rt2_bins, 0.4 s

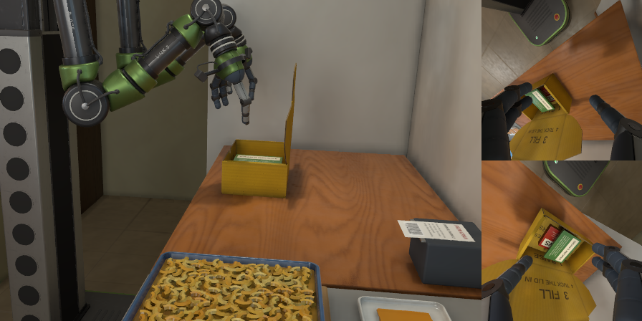R 440 -104 209, 7 35 -93, -64 73 23, 90, tips 0 -54 146, 12 54 147, -12 54 147. L 421 232 206, 6 -35 -93, 64 73 -23, 87, tips 0 51 145, 12 -52 147, -12 -52 147. Base. Camera 581 -1332 419, -9 96 -26, 99 10 3

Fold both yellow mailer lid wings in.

0 163 92 142 116 80 152 144 128 139 128 128 117 128 128 118 128 177 114 137 143 84 92 152 128 117 128 128 139 128 128 139 128 128 128 128
